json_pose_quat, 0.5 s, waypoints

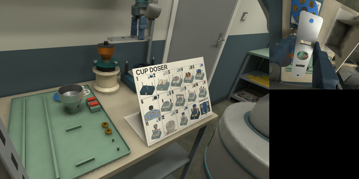R 648 88 322, -11 0 -99, -99 -1 11, 53. Base. Camera -3 557 483, 70 -50 -50, -54 -84 8
{"arm": {"position": [0.648, 0.088, 0.322], "rotation": [0.038, 0.710, -0.702, -0.038], "gripper": 0.053}, "base": [0.000, 0.000, 0.000]}

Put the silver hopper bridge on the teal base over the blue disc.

{"arm": {"position": [0.725, -0.035, 0.314], "rotation": [0.037, 0.709, -0.703, -0.034], "gripper": 0.043}}
